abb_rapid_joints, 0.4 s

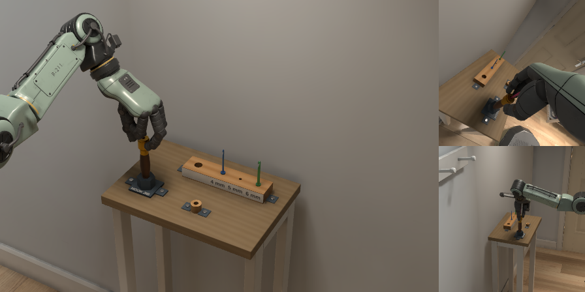R joints 1 30 76 -38 -105 83, 661 -137 139, -1 0 -100, -10 -100 0, 27, tips 19 32 148, 32 78 150, 8 78 150, -14 51 69. Torso joints 712. Camera -495 -789 1044, 76 31 -58, 38 -92 1
MoveAbsJ [1.4,30.0,75.5,-38.2,-105.2,83.5], vmax, fine, tool0;
g_MoveTo 27.1;
Set_thumb [19.4,32.0,148.4];
Set_index [31.8,78.1,150.2];
Set_middle [8.2,78.2,150.0];
Set_ring [-13.6,50.8,68.6];
Set_torso [712.2];

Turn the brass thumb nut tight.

MoveAbsJ [4.6,19.7,92.1,-29.8,-88.7,49.4], vmax, fine, tool0;
g_MoveTo 31.0;
Set_thumb [19.4,31.0,148.4];
Set_index [30.8,81.1,150.2];
Set_middle [8.2,80.3,149.8];
Set_ring [-13.6,48.3,78.6];
